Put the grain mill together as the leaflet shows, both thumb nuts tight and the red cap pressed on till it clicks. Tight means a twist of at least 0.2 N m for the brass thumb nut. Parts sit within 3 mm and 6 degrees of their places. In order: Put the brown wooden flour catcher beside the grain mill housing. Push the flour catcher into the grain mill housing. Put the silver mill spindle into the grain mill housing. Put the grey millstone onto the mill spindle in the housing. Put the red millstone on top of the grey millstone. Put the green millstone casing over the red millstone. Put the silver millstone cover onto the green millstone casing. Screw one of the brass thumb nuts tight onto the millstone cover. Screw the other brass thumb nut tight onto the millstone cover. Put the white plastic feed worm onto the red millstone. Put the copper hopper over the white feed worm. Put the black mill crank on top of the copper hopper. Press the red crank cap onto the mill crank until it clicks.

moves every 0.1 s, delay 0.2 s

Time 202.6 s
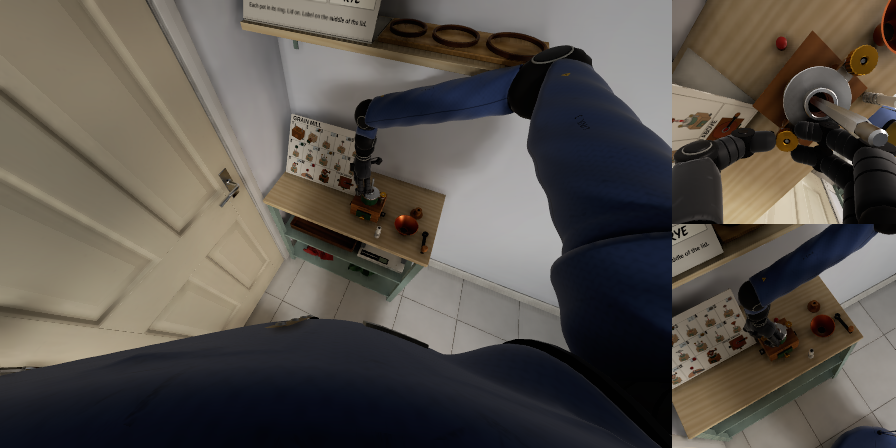C559 R523697419500600499520499402017t500480658i515521659m485519659e598556362

R501498499500553500500t500510495i500492497m500494498e507523495
R500497499500553500500t500509495
R500498498500552500500t500508496i500493497m500494498
R500498498500552500500t500507496i500493497m500495498e504518496
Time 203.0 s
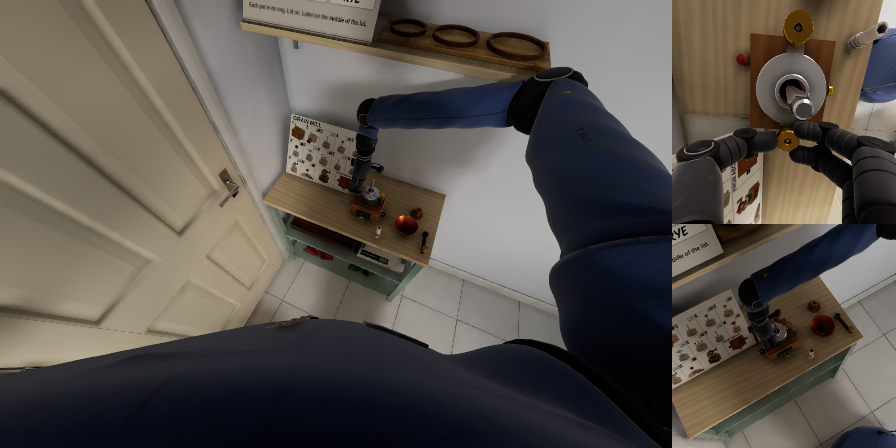C559 R524698419499600500451499413014t500482658i515520659m485518659e602565359

R499498498500552499500t500506497i500494498
R499498499500539499500i500495498m500496498
R499498499500519500500t500506497m500497499
Rt500505497
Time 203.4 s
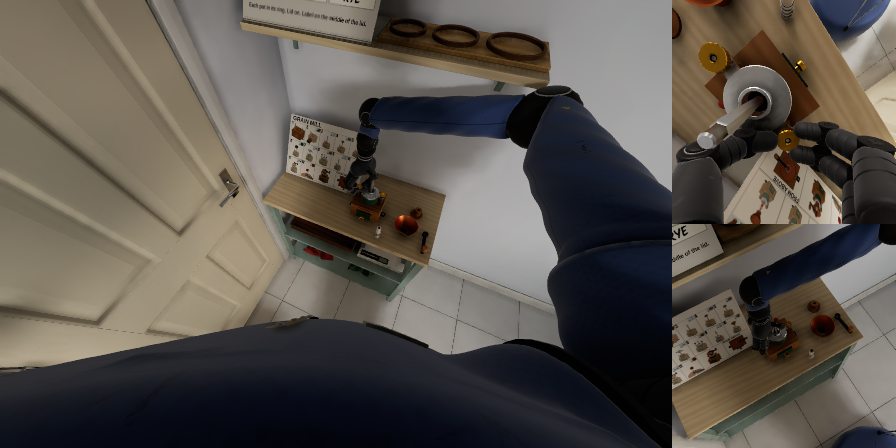C559 R524697419499600500405499470015t500481658i515520660m485517659e605572357

hold
Ri500496498m500497499
Rt500502499i500498499m500499499
R498498499500499500500t500499500i500500501m500501500
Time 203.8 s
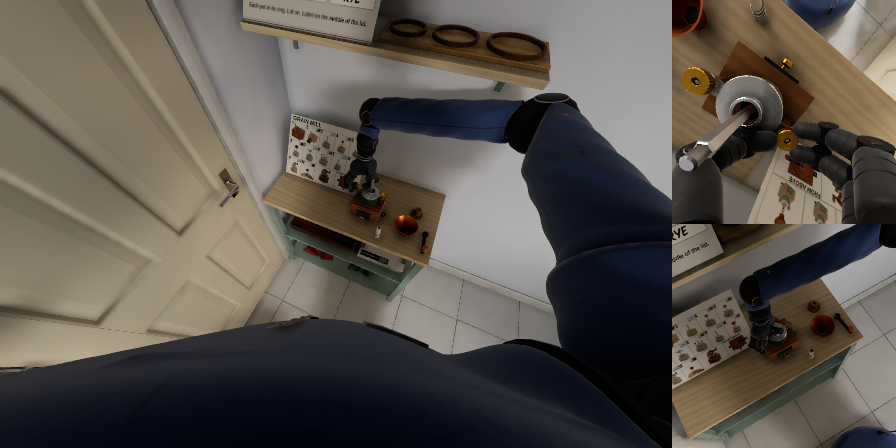C559 R525697419499600500401499487015t500481658i515520660m485518659e605574357

R498499499500486500500t500498500i500501500m500502500
R498499500500466500500t500498500i500503500m500503500
R498499500500453499500m500502500
R498498500500449499500e490480507
R498498499500448500500
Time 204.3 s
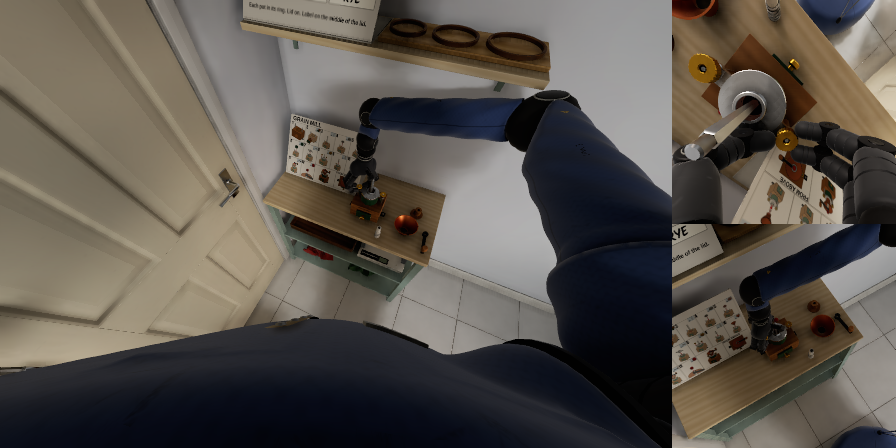C559 R524698419499600500406499465019t500479658i515522660m485520659e605572358

R498497500500448500500i500498500
R498499499500448500500m500499501
R497498499500447500500t500501500i500499500e488481506
R498499498500446500500t500503499i500498499m500498500
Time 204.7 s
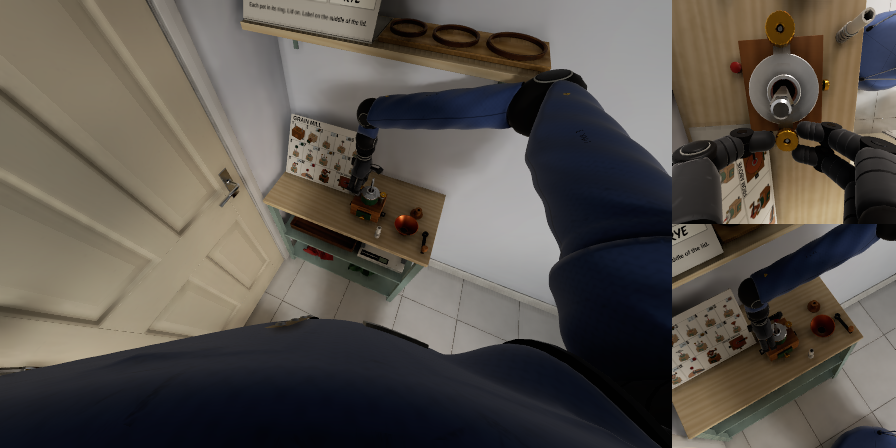C559 R524697419500600499456499410021t500478658i515523660m485521659e602564360

R498498499501469500500t500507497i500496498m500496498
R499498499500511500500t500511495i500492496m500492496
R501498499500542500500t500511494i500491496m500491495e507517496
R501498499500552500500t500509495i500492496m500493496
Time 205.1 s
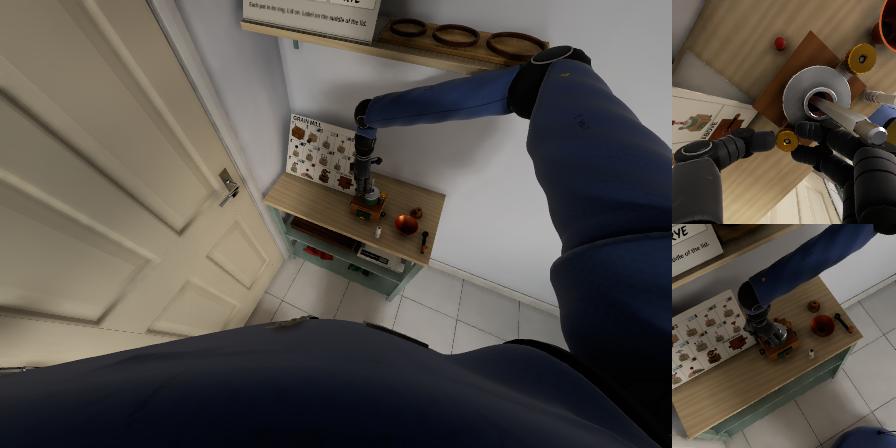C559 R523697419500600499521499402018t500480658i515521660m485519660e598556362

R501498498500554500500t500510495i500492497m500493497
R501498498500554500500t500509496
R500498498500553500500t500508496i500493497m500494498e506521495
R500498498500553500500t500504498i500497499m500497499
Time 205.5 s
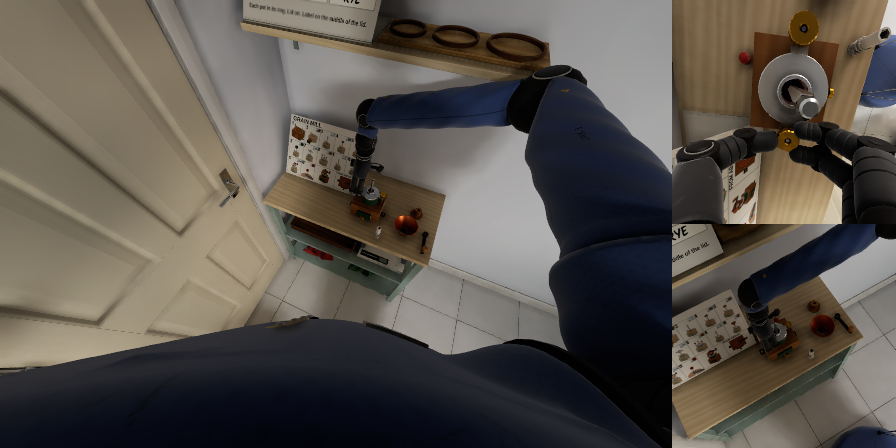C559 R524698419499600499455499411014t500482657i515520659m485517659e602565360

R499498498500552500500t500500499i500500499m500500499
R499498498500539500500t500499500i500502500m500501500
R498499500500502499500t500498500i500502500m500501499
R498499500500467499500e494488504
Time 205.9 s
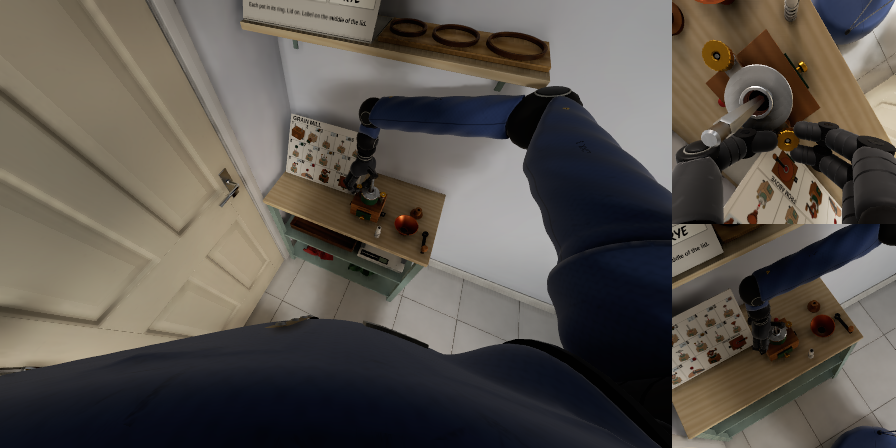C559 R524697418499600500406499467016t500481658i515520659m485519660e605573357

R497499500501451500500i500501500
R498498500501448500500e493481506
R498499499500447500500t500501499
R498498499500446500500i500498499
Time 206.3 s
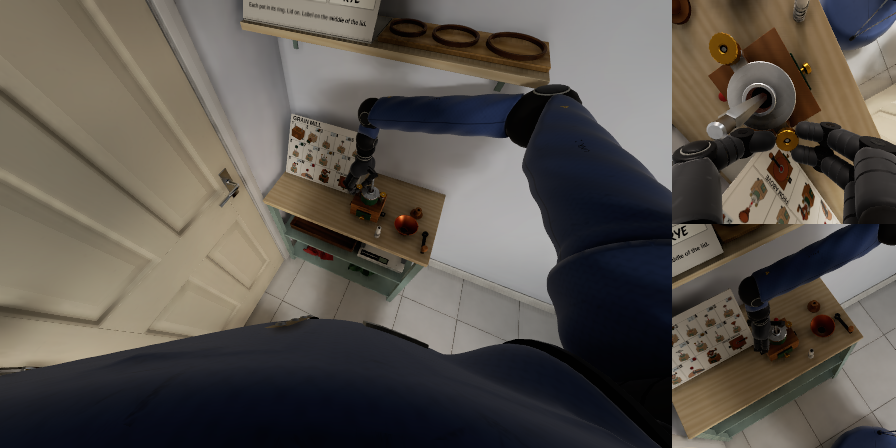C559 R524697419499600500418499443020t500479658i515523659m485520659e604570358

R498499499500447500500t500500501i500500501m500501501e489480506
R498498499500447500500t500502500i500499500m500500501
R498498498500452500500t500504498i500497499m500497499
R498498498500485500500t500509496i500493497m500493497
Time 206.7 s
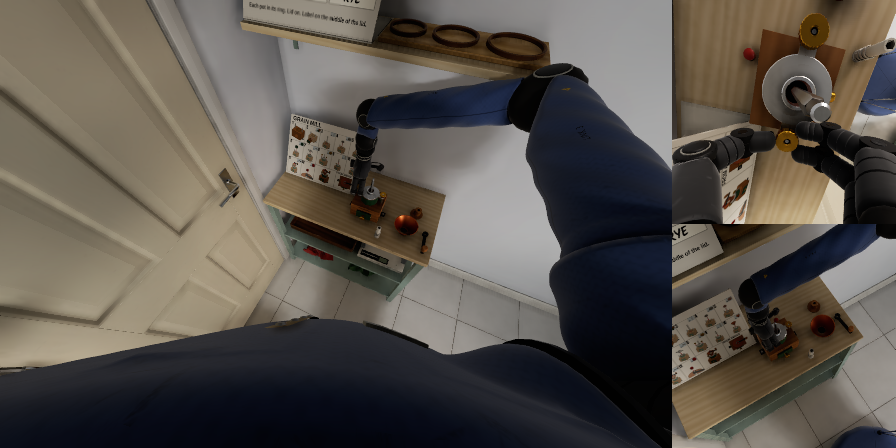C559 R524698419499600499482499402020t500479658i515522659m485520659e600561361

R500498499500526500500t500513493i500490495m500490495
R501498499500549500500t500510495i500493497m500492497e509521495
R501498499500554500500t500511495i500492497m500492497
R500498498500554499500t500510495i500493497
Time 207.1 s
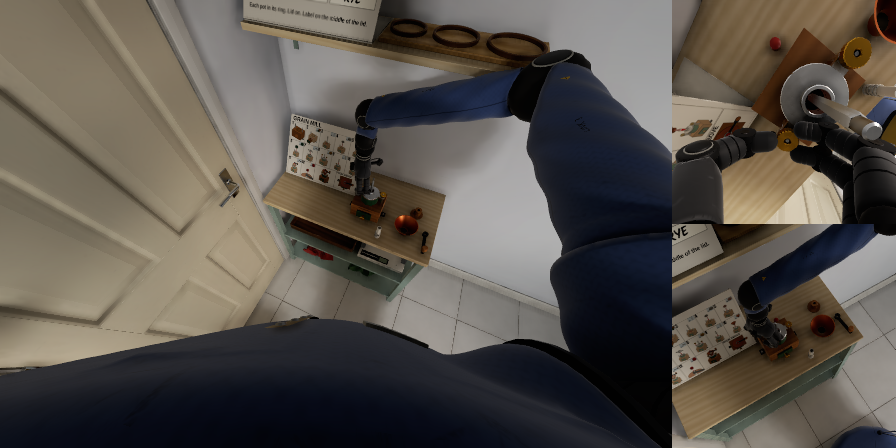C559 R524698419499600499504499400015t500482657i515520659m485518658e600559361

R499498498500555500500t500509496i500495498m500492497
R498498499500555500500t500506497i500498499m500493498e505520495
R498499500500554499500t500502499i500499500m500497499
R498498499500552499500t500499500i500501500m500501500
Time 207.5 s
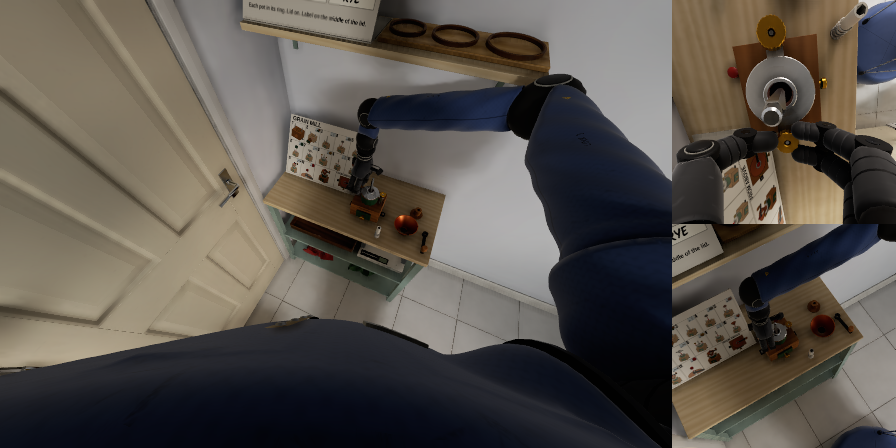C559 R524697419499600500434499425014t500482658i515517658m485520660e603568359

R498499500500527500500t500498500i500502500m500502500
R499499500500487500500t500499499
R498499501500459499500e491486506
R497499501501449499500m500500499
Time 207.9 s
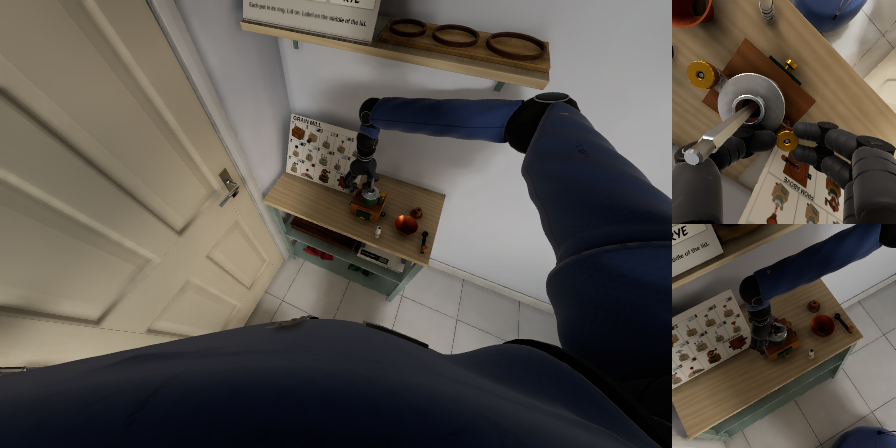C559 R525697418499600500402499479018t500480658i515520659m485521660e605574357

R497498500500447500500
R499498499500447500500i500499499e490480507
R498498499500447500500t500499501i500501501m500500501
R498498499500447500500t500501501i500500501
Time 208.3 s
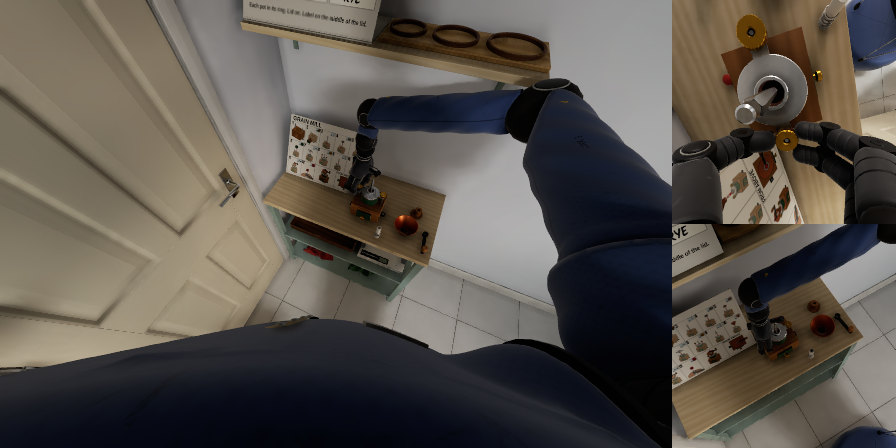C559 R524698419500600500437499423020t500479657i515521659m485522659e603568359

R498499498500447500500t500503500i500498500m500498500
R498498499500464500500t500507497i500494498m500494498
R498499498500504500500t500512494i500490496m500490496e499503500
R500498499500538500500t500512493i500490495m500490495e507515496
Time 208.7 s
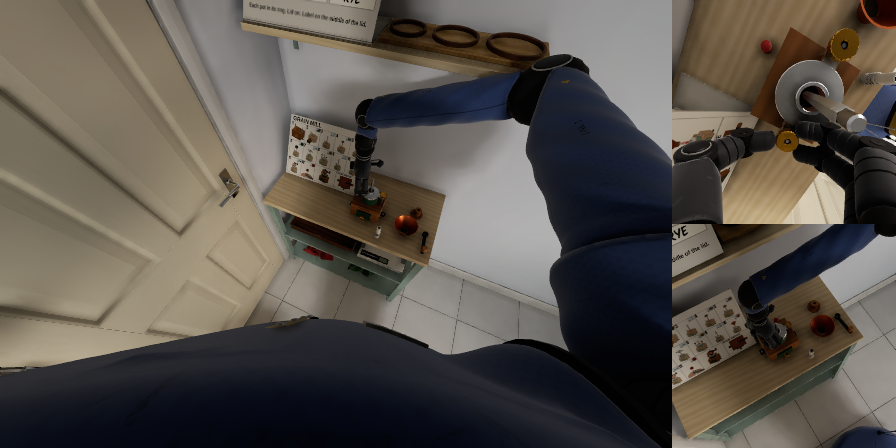C559 R524698419500600499509499400020t500479658i515522660m485521660e599558362

R501498499500551500500t500512494i500490496m500491496
R499498499500553500500t500510495i500493497m500492496
R499498499500554500500t500509496i500494498
R499498498500554500500t500508496i500495498m500493497e506520495
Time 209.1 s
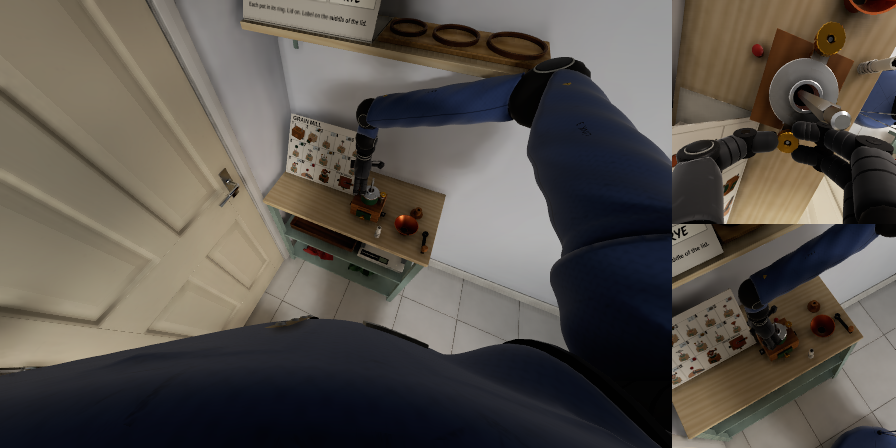C559 R524697419499600499477499403014t500482657i515518659m485520659e601562360

R498498499500554500500t500507497i500498499
R497498500500554499500t500506497i500501500m500492497
R497499501500547499500t500505497
R497499501500528500500
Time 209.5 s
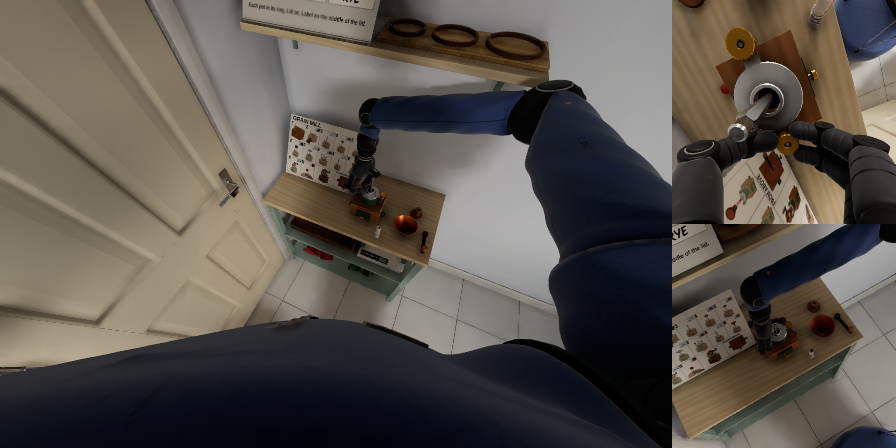C559 R524697418499600500416499445014t500482658i515516658m485521660e604570358

R498499500500511500500t500505497i500497499m500495498
Rt500506497m500497499
Ri500495498
Rt500504498i500497499m500498499
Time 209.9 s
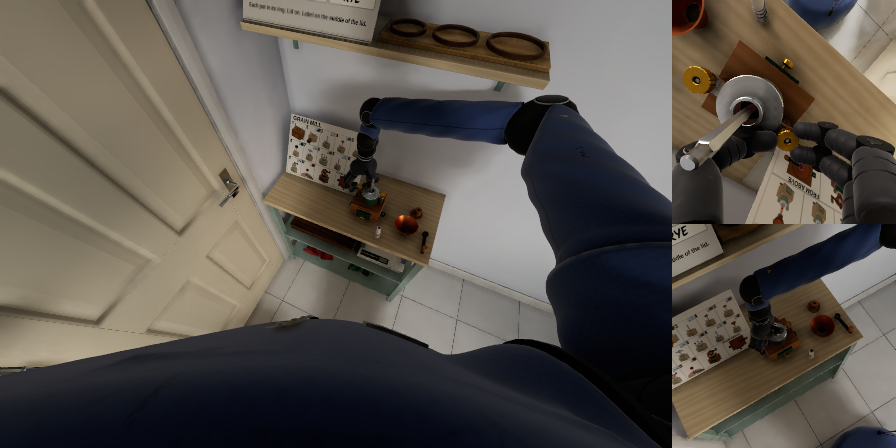C559 R525697418499600500401499486015t500481658i515520659m485518659e606575357

Rt500501500i500499500m500499500
R498499500500494500500t500499500i500501500m500501500
R498499501500477500500t500498500i500503500m500502500
R497499501500462499500e491486506
R497499501500454499500i500501500
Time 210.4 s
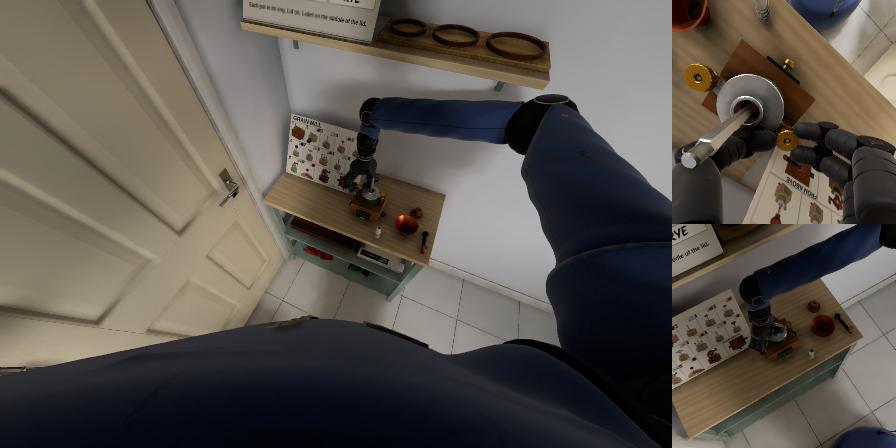C559 R525697419499600500402499479017t500480658i515520660m485519659e606575357

R498498500500453500500
R498499499500452500500e494483504
R498498499501452500500
R498498499501453500500
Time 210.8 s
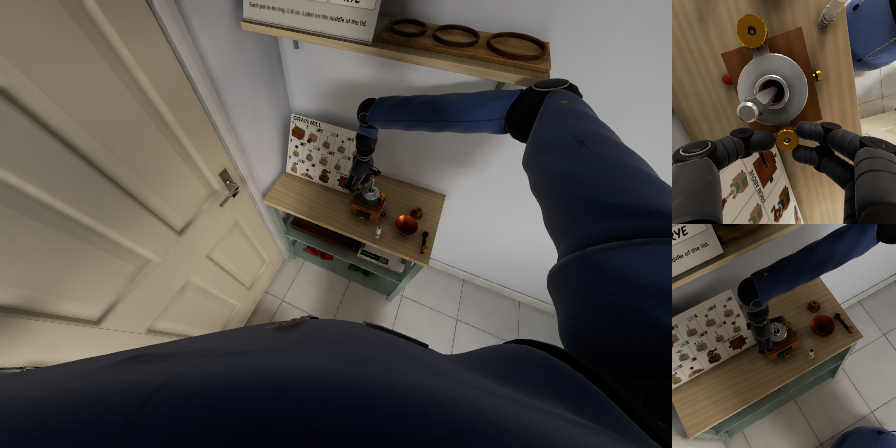C559 R524698419499600499436499423020t500479658i515523660m485521659e603569359

R498498499500458500500t500505501i500500501m500496501
R498498499500475500500
Rt500501500m500501501
R499499498t500503497i500495497m500498498
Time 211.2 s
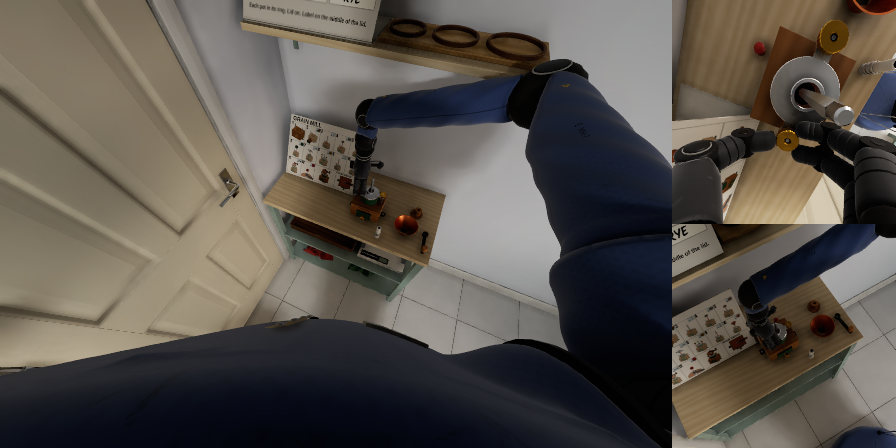C559 R523698419500600500494499400018t500480659i515523660m485519660e600561361

R499499498500505500500t500510493i500489495m500492495
R500499499500516500500t500516490i500485493m500486493e501507499
R500498499500527500500
R500498499500533500500t500516491i500486494
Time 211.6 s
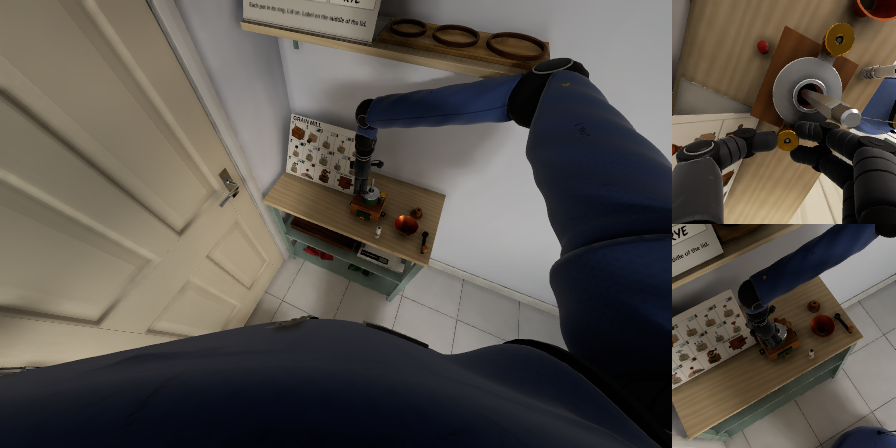C559 R523698419499600500491499400015t500482658i515521659m485517659e600561361

R500498499500534500500t500515492m500490496
R500498499500534500500t500516491m500489495e503513497
R499498499500530500500
R498498499500518500500t500516490m500487494
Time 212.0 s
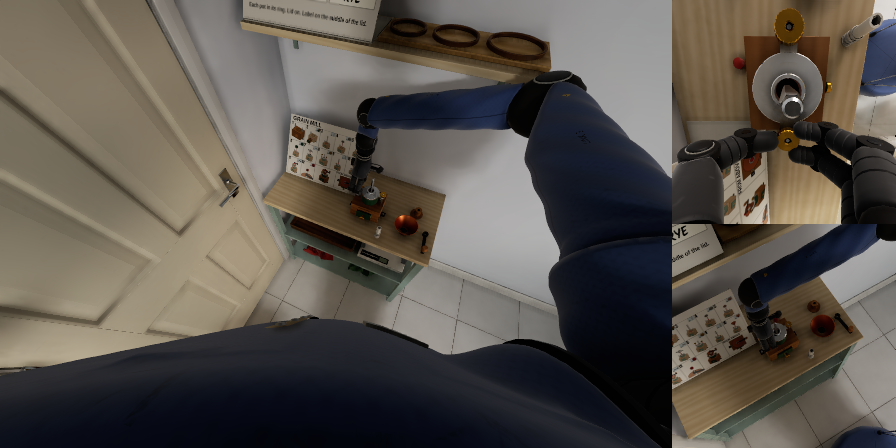C559 R524697419499600500448499415013t500482658i515519659m485517659e602565360

R497498500500507500500i500489494m500485493
hold
hold
Rt500511494i500493497m500490496
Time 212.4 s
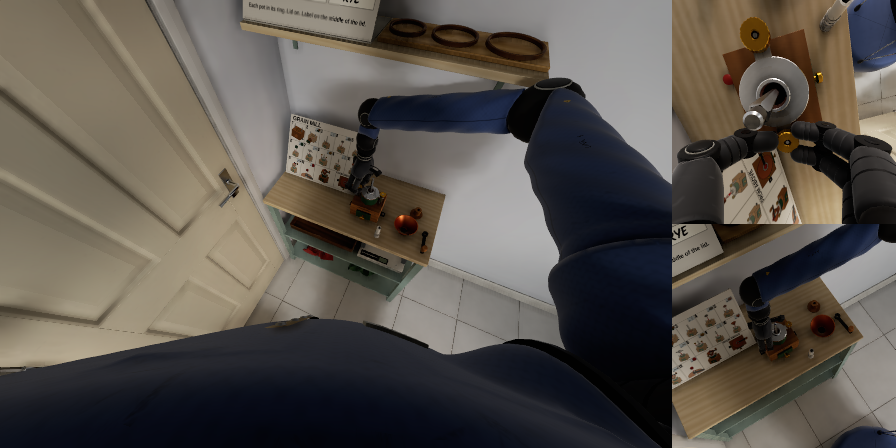C559 R524698419499600500431499428013t500483658i515517659m485519659e603568359

Rt500503498i500498499m500497499
Rt500499500i500501500m500501500
Rt500498500i500502500m500502500
Rt500497500i500503500m500502500
hold
Ri500500499
hold
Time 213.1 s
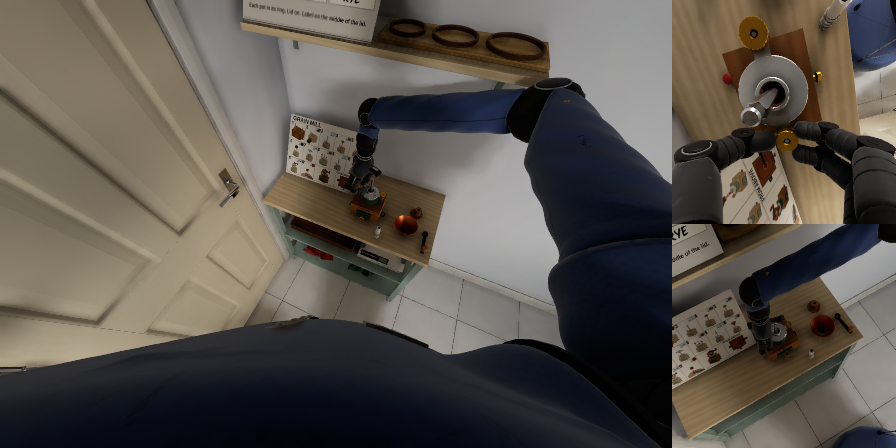C559 R524697419499600500430499428019t500479658i515521660m485521660e603568359

hold
Ri500499499m500499500
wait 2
R499489499i500499499
R499480499500500499500t500497500i500502499m500503500
R498479496501497497500
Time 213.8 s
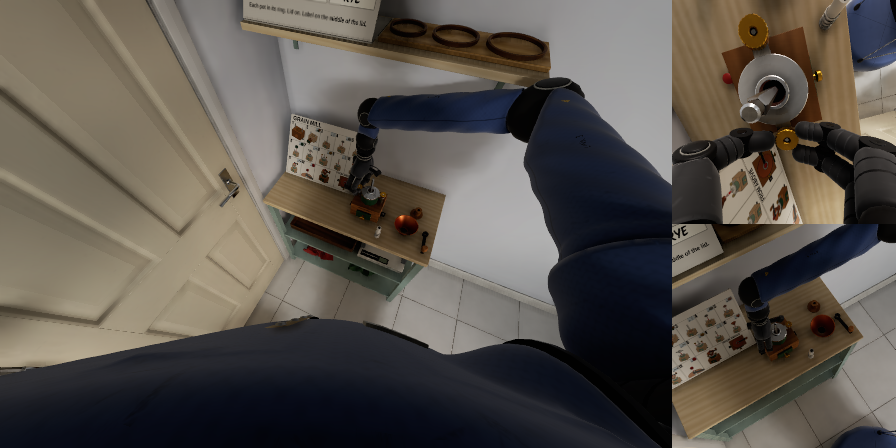C559 R524697419499600500430499428021t500478658i515522659m485521660e603568359

R497484490502492495500t500497500i500502500
R497489482504482491500i500502501
R497493474506473486500
R497499469505466482500i500501501e470477512
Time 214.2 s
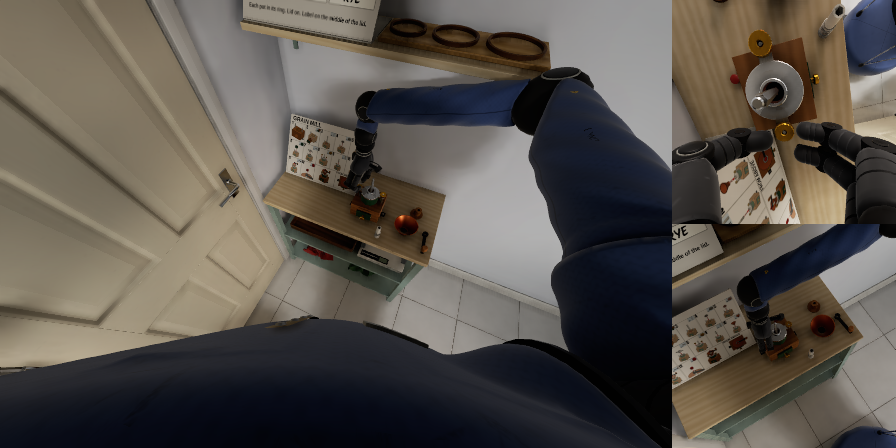C559 R524690417502600501434503425026t500475658i515523659m485524660e603563359

R498503467503463479500e454466516
R500507466500462478500e446469516
R501508466498462476500
R503511467496463475500
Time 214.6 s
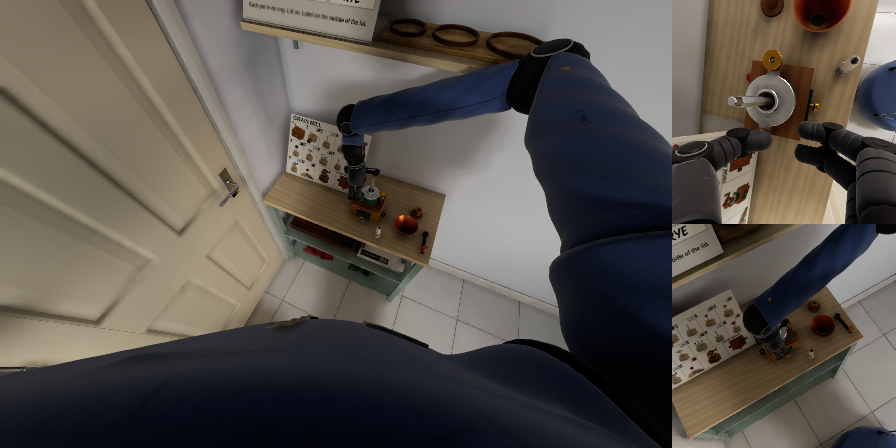C559 R524690406522597514477519405027t500474658i515525660m485524660e592552364

R503511467495464475500
R506513467493464475500
R509514467491465475500
R514515468490466476500e454514501
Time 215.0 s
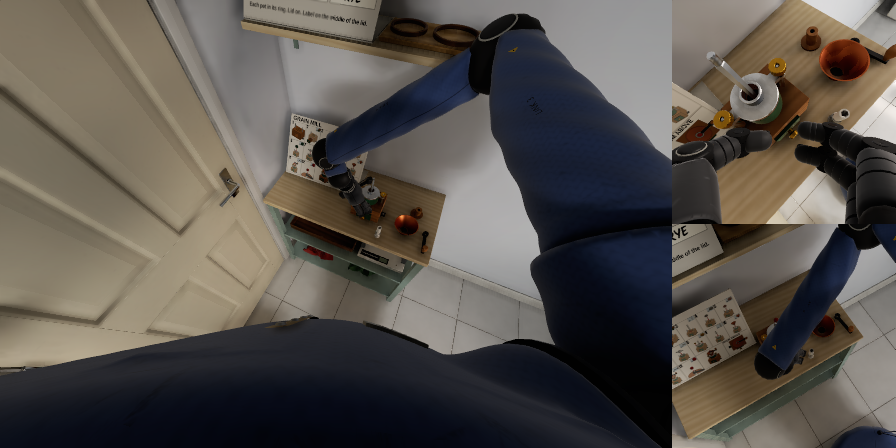C559 R526694393541587528535513407027t500474658i515525660m485524660e570547368

R519516469490466478500e460510500
R524515473491468483500e471503499
R527514477492472488500
R523509484495479493500e510506500
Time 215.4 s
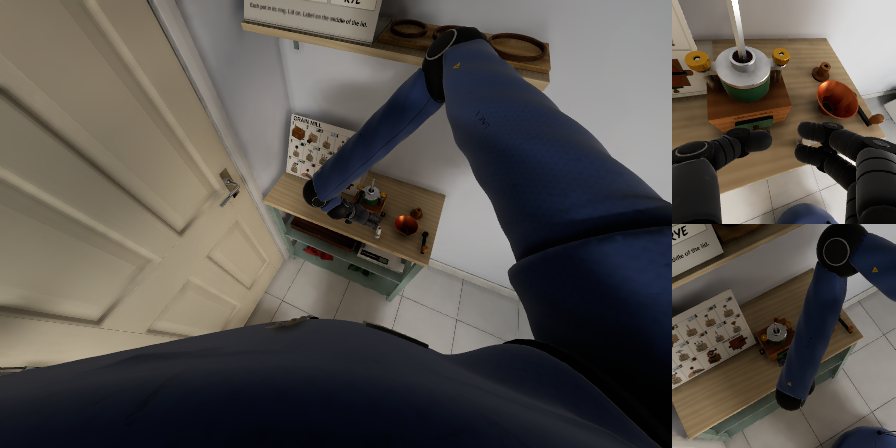C559 R533701381551576541576483437027t500474658i515525660m485524660e551552369

R517506489497487497500e522509500
R509502495499494499500
hold
hold
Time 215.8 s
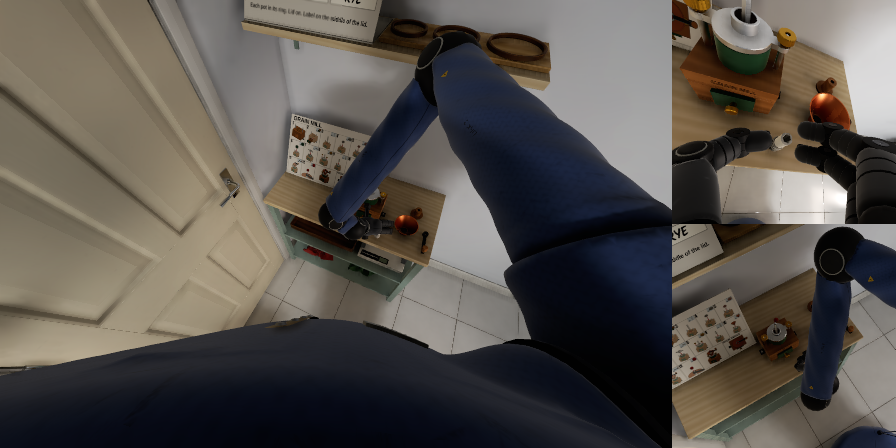C559 R542705374545574551589469466027t500474658i515525660m485524660e552554369

hold
R502504499
R506510501499500501500e518512498
R507516503e522517498
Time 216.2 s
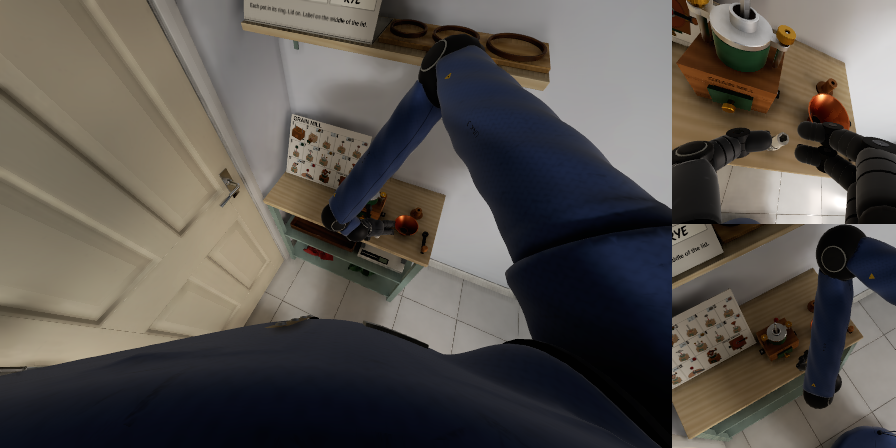C559 R543706374544574551589469468027t500474658i515525660m485524660e553554369

R506519506t500504500i500496500m500496500e517520497
R504518506t500511500i500488500m500489500e512519497
R501515504t500502500i500499500m500499500e510517497
R500507502t500500501i500498500m500498500e508509498
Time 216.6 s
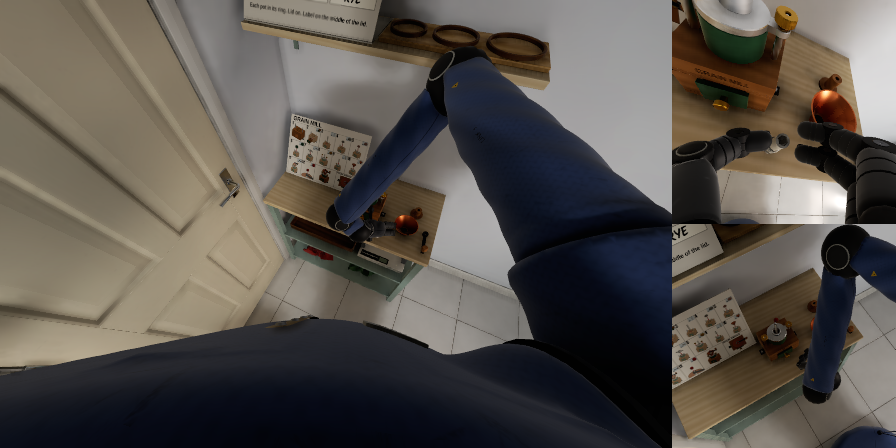C559 R546712376544574551590469468026t500475658i515524660m485523660e558560369

Rt500497500i500498500
Rt500502499i500495499m500496499
Rt500503500i500497500m500497500
R499499499t500505500i500496500m500495500
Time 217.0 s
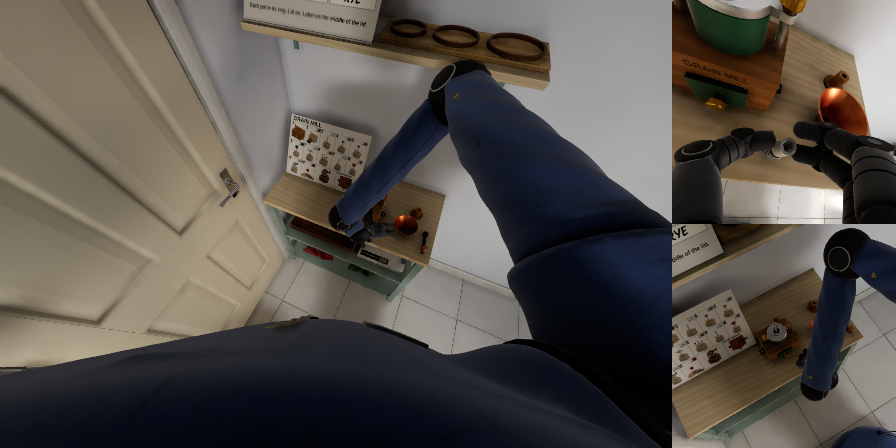C559 R546716377544574551590469468018t500479659i515519660m485519660e561564368

Rt500501500i500500501m500500501
Rt500502498i500498499m500497498
Rt500505496i500496497m500495496
Rt500507496i500495497m500494496
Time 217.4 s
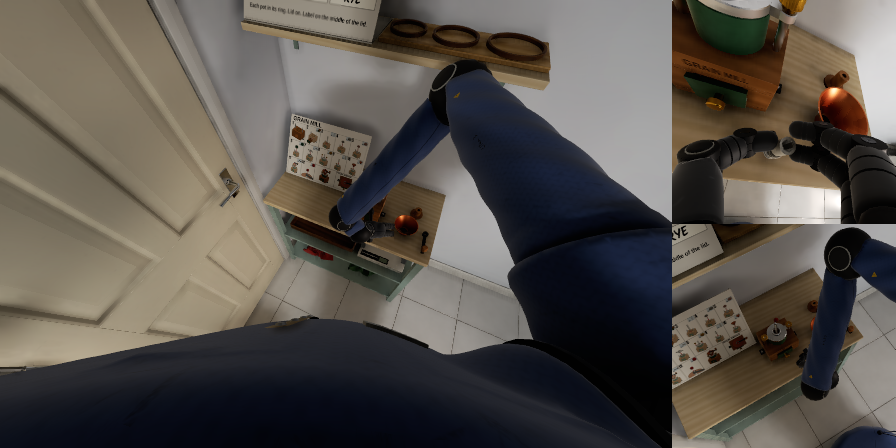C559 R546716377543574551590470468012t500482659i515515660m485517661e561564368

Rt500507497i500495498m500493497
hold
Rm500492498
R499497499t500504499i500500501m500494499
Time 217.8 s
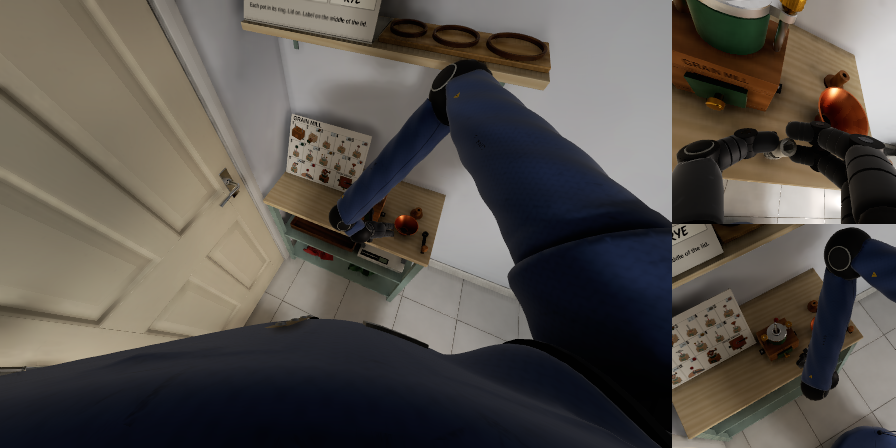C559 R546716377543574551590470468008t500483657i515511657m485516659e561564368

R499489499
R499479500t500504498m500493497
R498470503500497500500
R496464507499492500500
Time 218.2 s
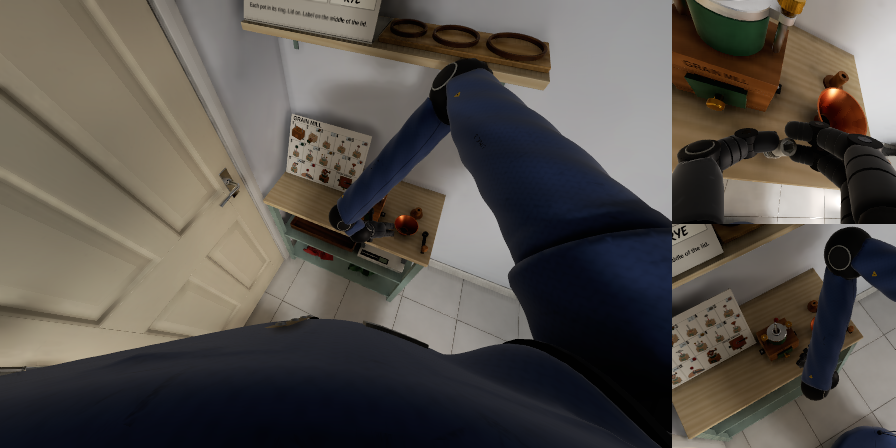C559 R546715377543574551590470468008t500483658i515510658m485517660e561563368

R494454514497487501500m500494497
R492444520497483502500
R493438523497479502500i500499499e548429489
R492437524498478502500t500505498m500493497e555428482
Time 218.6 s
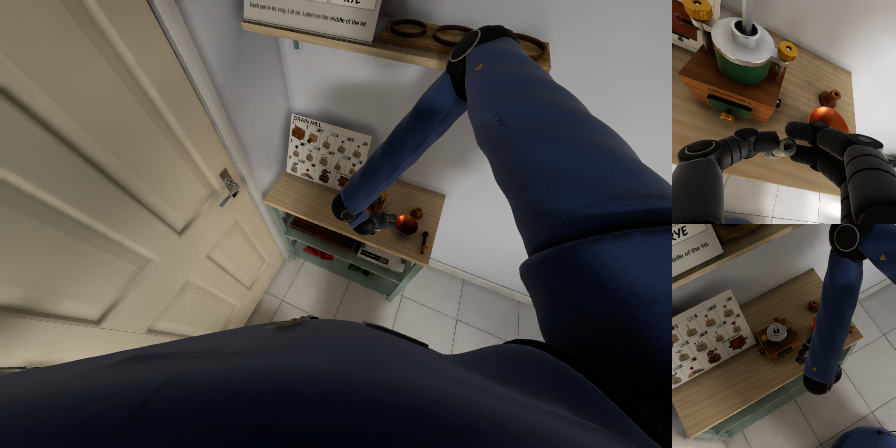C559 R545700380537576554593470478008t500483658i515510658m485516660e567548369

R490437527499477501500t500505497i500498499e560432476
R490439530500477501500e564440470
R490444537502477501500t500506497i500498499m500492497e564451467
R490452544503479501500e564466467
